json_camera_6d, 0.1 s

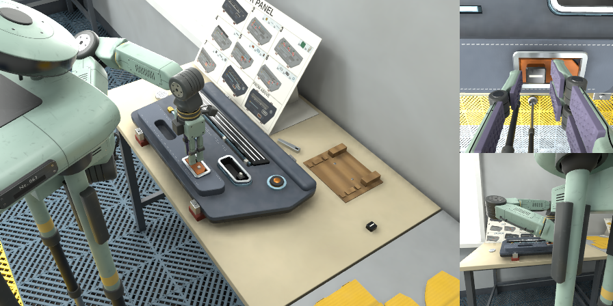R -109 0 1392, 0 72 69, 54 58 -61, 32. Base. Camera 1903, 0 -72 -69
{"arm": {"position": [-0.109, 0.000, 1.392], "rotation": [0.841, -0.376, 0.389, 0.541, 0.579, -0.611], "gripper": 0.032}, "base": [0.000, 0.000, 0.000]}

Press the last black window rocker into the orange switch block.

{"arm": {"position": [-0.108, -0.012, 1.380], "rotation": [0.841, -0.376, 0.388, 0.540, 0.580, -0.609], "gripper": 0.032}, "base": [0.000, 0.000, 0.000]}
